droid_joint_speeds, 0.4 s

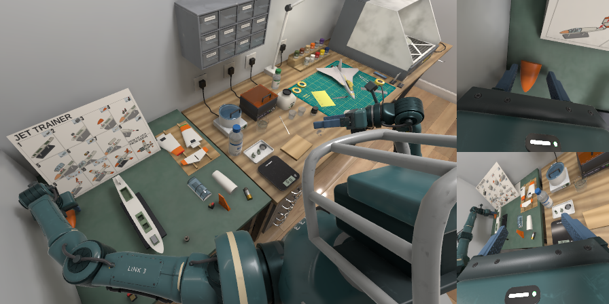R joints 54 42 -11 126 -94 90 37, 429 -147 1108, 48 70 -53, 56 -71 -43, 110. L joints 58 74 -57 37 -97 70 -12, 396 761 808, 18 17 -97, 47 -88 -7, 60. Torso joints 311. Base. Camera -10 251 1582, 61 -13 -78, -18 -98 2

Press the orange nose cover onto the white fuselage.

[0.00, 0.00, 0.00, 0.00, 0.00, 0.00, 0.00, 0.00, 0.01, -0.06, 0.00, -0.12, 0.00, -0.03, -0.06, 0.46, 0.000, 0.000, 0.000, 0.000]
